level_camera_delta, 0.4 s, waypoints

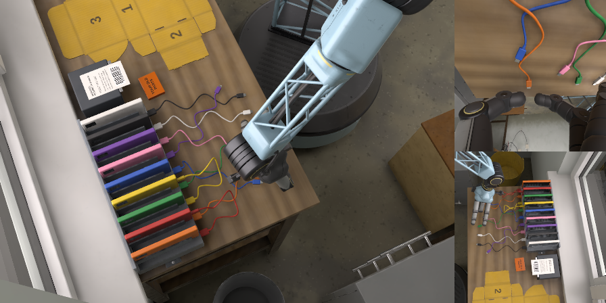R 134 1272 428, 31 92 26, -44 -10 89, 14, tips 0 -20 158, 30 125 157, 0 18 160, -30 125 157. Camera 2052, 0 94 34, 100 0 0

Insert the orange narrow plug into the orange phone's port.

R500504500503499496501t500499500i500499500m500500500r500500500
